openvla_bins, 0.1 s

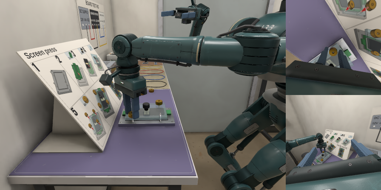R 134 -353 763, -78 33 -54, -63 -38 68, 110. L -35 56 557, 5 92 38, -60 -28 75, 33. Base. Camera 304, -4 -93 -37

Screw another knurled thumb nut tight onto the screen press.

128 128 128 128 128 128 255 128 128 128 129 147 136 77 128 128 128
